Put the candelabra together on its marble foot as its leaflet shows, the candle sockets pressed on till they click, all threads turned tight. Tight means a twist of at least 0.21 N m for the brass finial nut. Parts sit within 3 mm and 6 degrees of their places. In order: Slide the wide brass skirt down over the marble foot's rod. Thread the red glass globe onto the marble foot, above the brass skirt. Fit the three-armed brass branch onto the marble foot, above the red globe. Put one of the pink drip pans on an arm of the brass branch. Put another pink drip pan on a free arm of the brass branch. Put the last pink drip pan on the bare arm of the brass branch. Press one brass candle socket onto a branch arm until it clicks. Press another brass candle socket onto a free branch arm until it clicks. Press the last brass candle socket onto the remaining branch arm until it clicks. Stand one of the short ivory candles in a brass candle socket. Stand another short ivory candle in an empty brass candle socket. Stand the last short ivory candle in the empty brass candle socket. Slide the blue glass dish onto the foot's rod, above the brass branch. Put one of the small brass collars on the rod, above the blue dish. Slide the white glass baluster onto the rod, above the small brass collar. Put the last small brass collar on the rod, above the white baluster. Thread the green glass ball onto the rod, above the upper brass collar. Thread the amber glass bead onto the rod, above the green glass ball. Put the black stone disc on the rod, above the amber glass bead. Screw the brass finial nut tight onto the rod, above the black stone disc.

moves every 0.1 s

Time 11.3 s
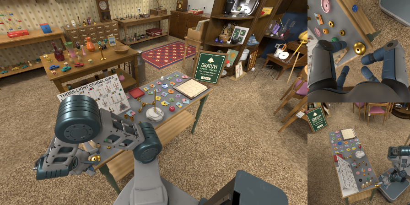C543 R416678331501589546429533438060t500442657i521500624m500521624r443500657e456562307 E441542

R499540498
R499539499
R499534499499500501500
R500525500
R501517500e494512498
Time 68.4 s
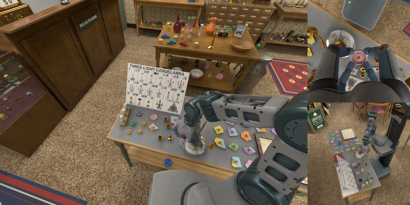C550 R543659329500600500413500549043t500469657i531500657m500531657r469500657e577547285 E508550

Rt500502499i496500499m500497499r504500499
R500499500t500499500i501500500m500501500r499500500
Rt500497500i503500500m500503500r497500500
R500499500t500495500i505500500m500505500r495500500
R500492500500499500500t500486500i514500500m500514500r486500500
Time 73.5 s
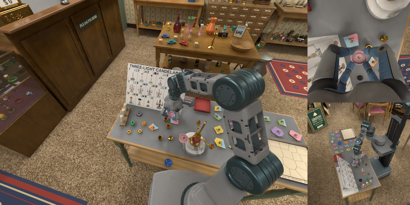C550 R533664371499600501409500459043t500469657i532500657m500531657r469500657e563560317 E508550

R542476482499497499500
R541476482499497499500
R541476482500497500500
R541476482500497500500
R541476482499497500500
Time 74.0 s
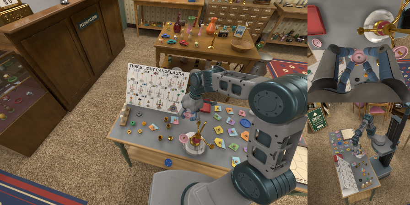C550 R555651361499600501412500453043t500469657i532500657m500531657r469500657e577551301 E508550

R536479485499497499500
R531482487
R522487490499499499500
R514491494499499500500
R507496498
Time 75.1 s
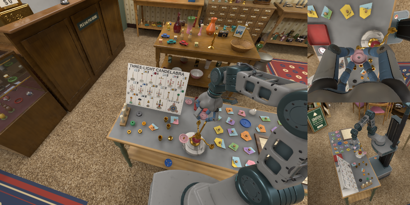C550 R570643355500600500413500450043t500469657i532500657m500531657r469500657e584548291 E508550

R498520502e499507507
R499521501
R500518500
R500515501
R500513500
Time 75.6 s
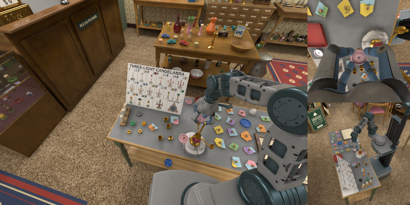C550 R569653355500600500413500450043t500469657i532500657m500531657r469500657e583551295 E508550

R500511499
R500511500
R500510500
R500506500
hold
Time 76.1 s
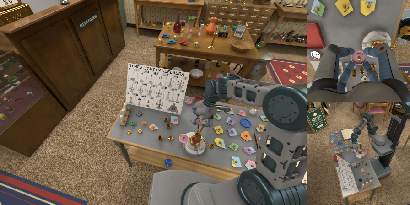C550 R569659355500600500413500450043t500469657i532500657m500531657r469500657e582552298 E508550

hold
Rt500507497i490500496m500489496r510500496
R500499500t500502499i497500499m500496499r504500499
Rt500499500i501500500m500501500r499500500
R500499500t500497500i503500500m500503500r497500500
R501491500t500495500i505500500m500505500r495500500
R503481502t500485500i515500500m500514500r485500500
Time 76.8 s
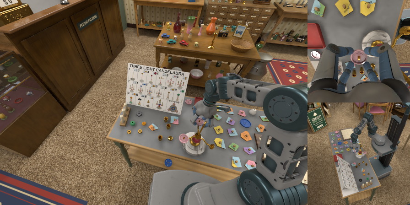C550 R569657355500600500413500450049t500466657i535500657m500535657r466500657e583552297 E508550

R510475508t500487500i512500500m500512500r487500500
R520477515500500501500t500492500i508500500r491500500
R532490524
R540505531500500501500t500500501
R540515536501500501500
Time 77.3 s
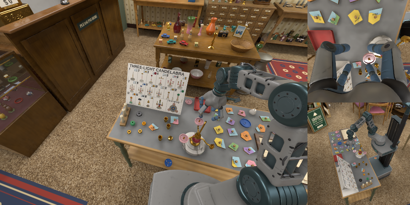C550 R582650365498600500413498450073t500454657i546500657m500546657r454500657e587553301 E508550

R536519539
R528521543501501501500
R519523548
R507523551e502532544
R496522552502500500500
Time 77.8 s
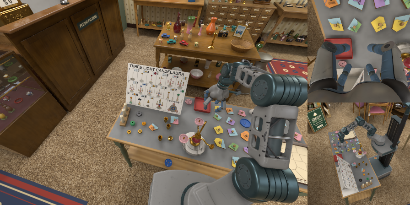C550 R594661388496600500413497451073t500454658i546500657m500546657r454500657e592566323 E508550

R486522550502500501500
R479524549
R471526543501501501500
R465526536
R463525528502500501500
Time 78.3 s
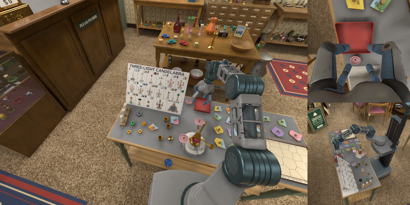C550 R585672410494600500413495451073t500454658i546500657m500546657r454500657e585583344 E508550

R464523521
R472517513
R481511507
R491505503501501500500
hold
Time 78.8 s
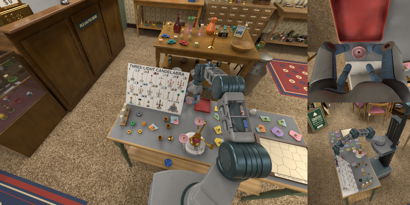C550 R571682418494600502413495452073t500454658i546500657m500546657r454500657e577589350 E508550

hold
R500500500
R500501500t500506500i496500500m500495500r505500500
R500508500
R500516500t500506500i496500500m500495500r505500500
R500518500t500506500i496500500m500495500r505500500
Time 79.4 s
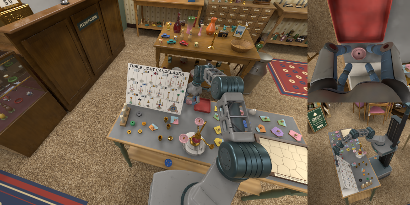C550 R570685418493600502413495452063t500460658i543500657m500542657r458500657e577591351 E508550

R500515500t500506500i496500500m500495500r505500500
R500509499t500506499i496500500m500495500r505500500
R500503500t500506499i496500500m500495500r505500500
Rt500505500i496500500m500495500r505500500
Rt500504500i496500500m500495500r505500500
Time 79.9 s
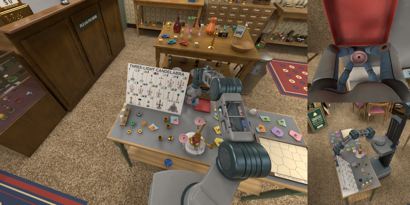C550 R571689418494600502412495452047t500469657i538500657m500535657r465500657e577593352 E508550

Rt500504500i496500500m500495500r505500500
Rt500499500i496500500m500501500r505500500
Ri496500501m500501500r499500500
Ri496500501
Rt500501500i499500500m500497499r502500499
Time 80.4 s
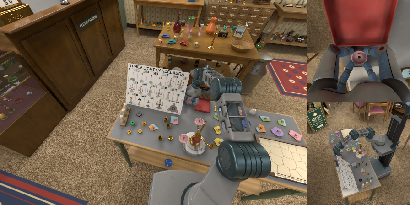C550 R571689418494600502412495452048t500468657i533500658m500535658r467500658e577593352 E508550

R499500500t500505498i494500497m500491497r510500497
R499493501t500509497i489500495m500486495r516500495
R501485500t500510496i486500494m500484494r517500494
R507479496500501500500
R513479492500502500500t500506498i490500497m500489496r511500496e510487488
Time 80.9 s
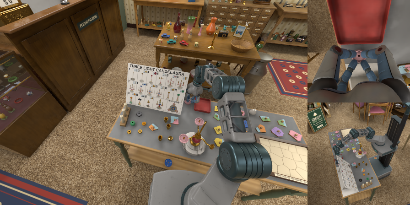C550 R572683417494600502412496453022t500479654i520500652m500520652r483500652e578589350 E508550

R519482488500503501500t500503500i495500499m500495499r505500498
R524486483500504501500t500496504i506500505m500506505r494500505
R519491486t500497504i506500506m500507506r494500506
R508496493t500499503i504500505m500504505
Rt500503501i499500502m500499502r500500502
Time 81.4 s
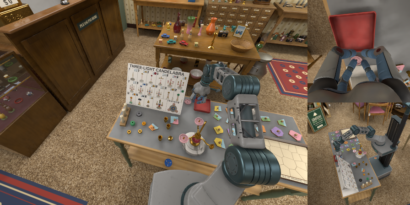C550 R580677412493600503410495456027t500478658i523500658m500523657r479500657e584583344 E508550

Rt500505500i496500500m500496500r504500500
Rt500505500i495500500m500495500r505500500
Rt500505500i495500500m500495500r505500500
R500500500t500505500i495500500m500495500r504500500
Rt500505500i495500500m500495500r505500500
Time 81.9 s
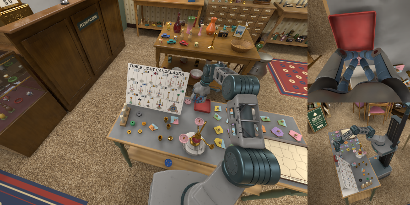C550 R580677412493600503410495456012t500485658i517500658m500516657r486500657e584583344 E508550

Rt500505500i495500500m500495500r505500500
Rt500505500i495500500m500495500r505500500
Rt500506500i495500500m500495500r505500500
R499501501t500493500i506500500m500506500r493500500
R495504505500499499500t500486498i517500499m500517499r481500499
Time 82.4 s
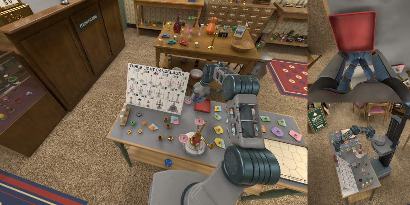C550 R580678412493600503410495456006t500488659i513500658m500513658r488500659e584584344 E508550

R489508510500498498500t500486498r482500499
R484511513499497497500t500487500
R482512513499496497500
R484510510499497497500
R488506505499498498500t500499500
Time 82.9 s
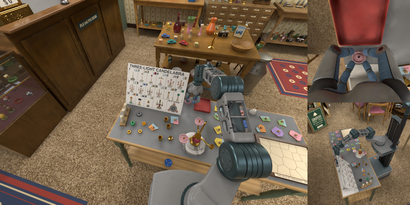C550 R572683417498600500413498451040t500470658i529500657m500529657r470500658e576590350 E508550

R493502502
R498501501
hold
R500500500
Rm500510500r490500500
hold
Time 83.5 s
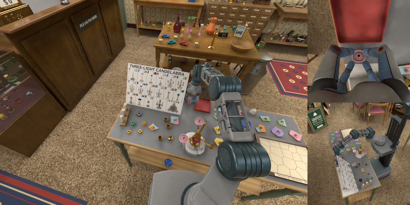C550 R571683418498600500413498451042t500470658i530500657m500531657r468500658e575590351 E508550

Rm500511500r490500500
Rm500509500r491500500
hold
hold
hold
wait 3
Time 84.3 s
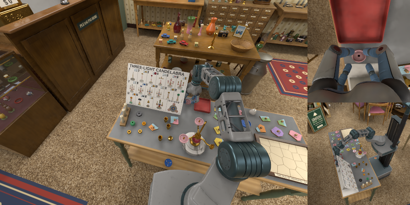C550 R571683418498600500413498451055t500470658i530500657m500545657r455500658e575590351 E508550

R500507500
R500514500
R501516500
R500513500
R500507500
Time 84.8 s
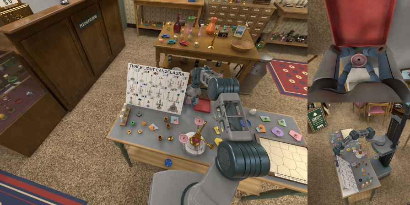C550 R571689418498600500413498451055t500470658i530500657m500545657r455500658e575593352 E508550

hold
R500502499500499500500
hold
hold
Rt500498500i502500500m500497501r504500500
Rt500497501i503500501r503500501
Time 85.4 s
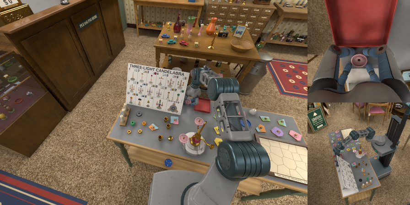C550 R571689418499600501413499450054t500471657i530500657m500544658r456500658e575593352 E508550

Rt500495501i504500501
Rt500494501m500497501r503500501
R500502500i503500501
Rt500497501i501500501m500497501
Rt500501501i499500501m500497501r503500501
hold
Rt500506499i498500499m500495499
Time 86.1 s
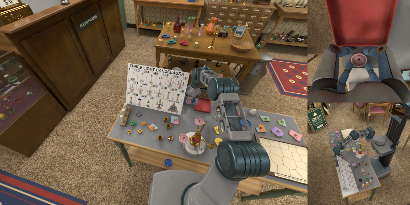C550 R571689418498600501413499450055t500466659i531500658m500541660r460500660e575593352 E508550

Rt500509498
Rt500509497r501500500
Rt500501499m500497500
Rt500499500i496500500m500496498r511500498
Rt500498501
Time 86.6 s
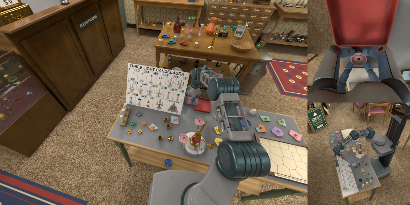C550 R571689418498600501413499450046t500472657i529500657m500538659r462500659e575593352 E508550

R501501498t500499501r507500498
R501501498t500501499i498500499m500495498r507500497
Rt500505498i492500497m500489497r513500495
Rt500509496i486500494m500483495r519500493
Rt500509497i485500494m500482494r520500493
hold
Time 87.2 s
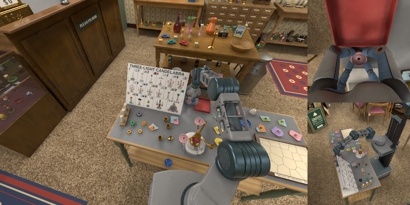C550 R571689418498600501413499450043t500473656i527500657m500535658r465500658e575593352 E508550

Ri485500494
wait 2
R500494500
R500488499
R504483498500500499500
R510483496
